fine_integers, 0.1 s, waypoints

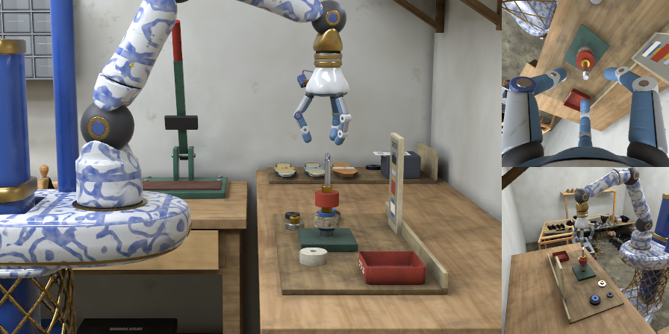R 527 21 252, 0 1 -100, 100 4 0, 64, tips 0 -40 146, 35 20 146, -35 20 146. Base. Camera 338 -1628 457, 2 99 -16, 100 -2 0
52691,2054,25171,-21725,-22569,-78,6448,0,-4023,14619,3493,2001,14620,-3510,1969,14594,0,0,0

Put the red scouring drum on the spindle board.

52888,1851,24571,-21777,-22649,-31,6430,0,-4029,14617,3498,2014,14614,-3578,1997,14588,3,10,4
